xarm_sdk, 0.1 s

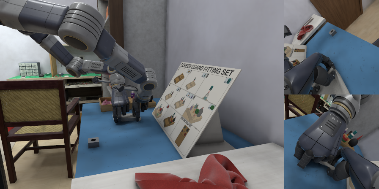R 555 -61 16, -3 9 -100, 10 99 9, 14, tips 15 33 124, 24 64 125, 6 61 124, -10 40 65, -21 39 59. L 466 -53 14, 5 8 -100, 9 99 9, 2, tips 16 -42 120, 23 -59 124, 6 -59 123, -10 -40 61, -21 -40 55. Base. Camera 362 -831 310, 27 94 -23, 96 -27 0
right.set_servo_cartesian([555.0, -61.3, 15.5, 175.0, -2.2, 174.2])
right.set_gripper_position(126)
right.move_thumb(15.5, 33.3, 123.7)
right.move_index(23.9, 63.9, 125.0)
right.move_middle(6.3, 61.2, 124.5)
right.move_ring(-9.8, 40.2, 65.2)
right.move_little(-21.0, 39.1, 58.6)
left.set_servo_cartesian([466.3, -53.2, 14.3, 174.9, 2.3, 174.8])
left.set_gripper_position(21)
left.move_thumb(16.2, -41.7, 120.1)
left.move_index(22.8, -58.9, 123.6)
left.move_middle(6.2, -59.3, 122.6)
left.move_ring(-9.7, -40.1, 61.3)
left.move_little(-20.9, -39.9, 55.4)
base.move(0.0, 0.0, 0.0)

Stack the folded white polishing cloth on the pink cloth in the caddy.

right.set_servo_cartesian([554.8, -58.2, 15.8, 174.5, -2.0, 174.3])
right.set_gripper_position(87)
right.move_thumb(14.9, 34.5, 124.8)
right.move_index(23.9, 59.9, 126.0)
right.move_middle(6.3, 58.2, 125.5)
right.move_ring(-9.9, 40.4, 66.6)
right.move_little(-20.9, 39.2, 59.4)
left.set_servo_cartesian([466.8, -51.9, 14.8, 174.2, 2.0, 174.7])
left.set_gripper_position(1)
left.move_thumb(16.2, -44.8, 120.1)
left.move_index(22.8, -56.0, 123.6)
left.move_middle(6.2, -57.4, 122.7)
left.move_ring(-9.7, -40.1, 58.3)
left.move_little(-20.9, -39.9, 53.4)
base.move(0.0, -0.1, 0.0)
